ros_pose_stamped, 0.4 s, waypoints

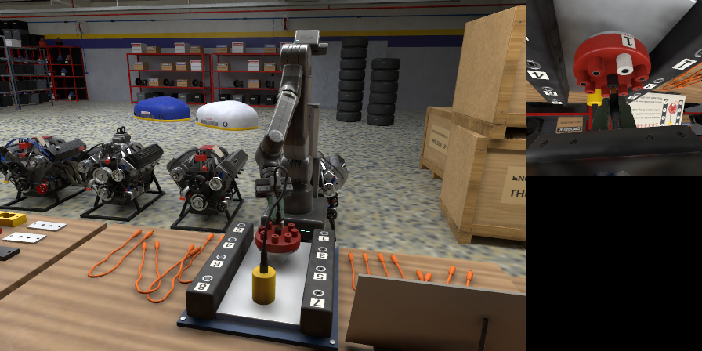R 504 4 161, 67 29 -68, -40 92 0, 15. Base. Camera 1448 170 577, -93 -21 -29, -22 98 1
pose: {position: {x: 0.5042, y: 0.0036, z: 0.1614}, orientation: {x: -0.187, y: 0.898, z: 0.079, w: 0.390}}
gripper: {position: 0.0145}
base: {forward: 0.0000, left: 0.0000, turn_left: 0.000}

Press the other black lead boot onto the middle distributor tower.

pose: {position: {x: 0.5040, y: 0.0031, z: 0.1519}, orientation: {x: -0.187, y: 0.898, z: 0.079, w: 0.390}}
gripper: {position: 0.0002}
